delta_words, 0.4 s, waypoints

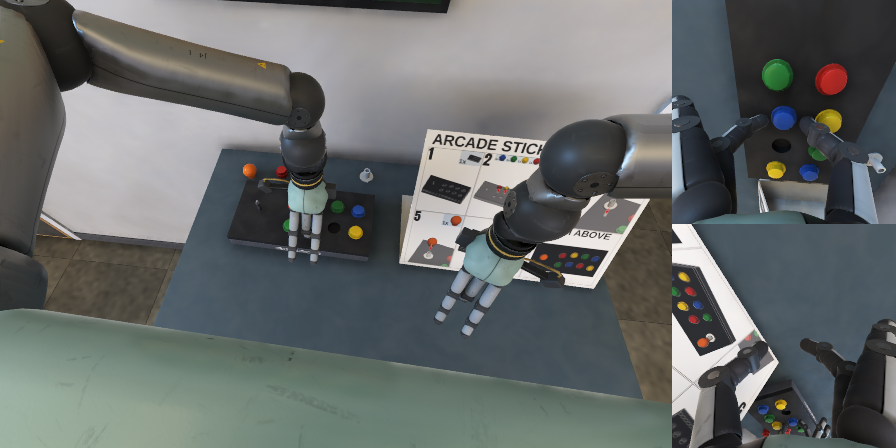R 239 551 204, -1 100 0, -48 0 -88, 37, tips 0 -28 145, 23 98 133, 0 26 146, -23 98 133. L -54 614 363, 0 100 -3, 15 3 99, 36, tips 0 28 145, 23 -99 132, 0 -26 146, -23 -100 132. Base. Head 8 60. Camera 1475, 0 87 50, 100 0 0

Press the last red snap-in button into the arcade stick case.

R open 1t500500500i500503497m500500500r500504496 L up 10 tipaway 0 open 1t500500500i500498498m500499500r500498499 B500500500 E500499
